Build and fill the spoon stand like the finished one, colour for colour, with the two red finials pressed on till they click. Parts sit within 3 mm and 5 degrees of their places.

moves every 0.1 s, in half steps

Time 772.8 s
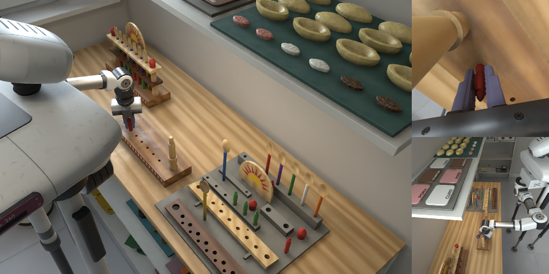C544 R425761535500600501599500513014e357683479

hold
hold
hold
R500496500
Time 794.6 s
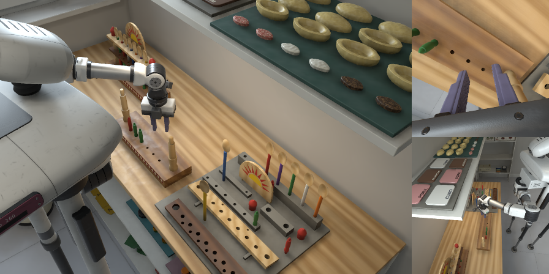C544 R463738504500600501599500487033e374666490

R605500433
R603502430
R597502425
R591502418
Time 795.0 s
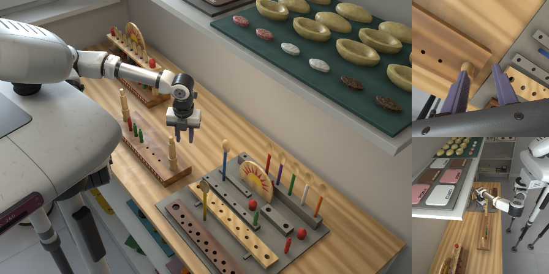C544 R485738489500600501599500487033e396664499

R586504411e604520531
R583504408e609528527
R583506408498500499500
R583506408
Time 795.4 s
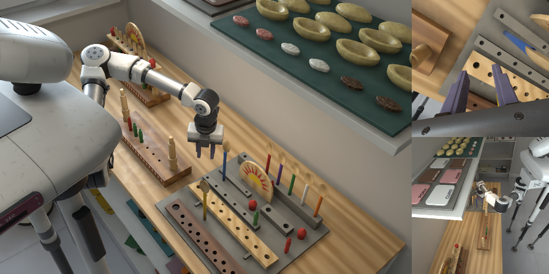C544 R503739471500600500599500487033e420667505

R581508407
R579508406
R581508407
R581510407
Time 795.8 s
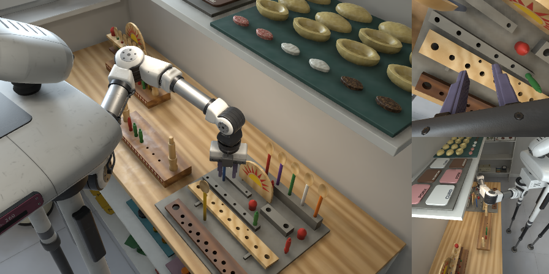C544 R520741451500600500599500487033e446667501

R581510407
R581510407
R580510409
R581510407
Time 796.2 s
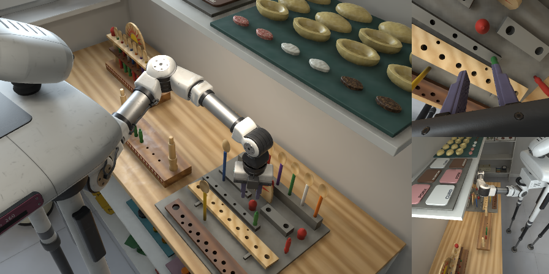C544 R537743432500600500599500487033e470669491

R581510407
R580512409
R573514414
R564516426
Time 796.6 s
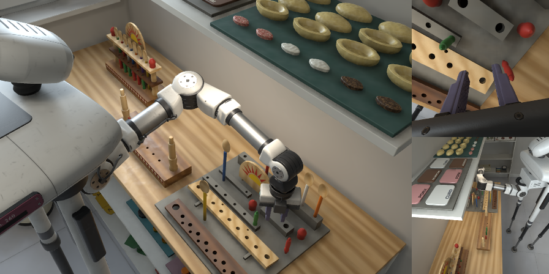C544 R554746413500600500599500487033e489673475

R552516442
R538516458
R522512475
R509506491
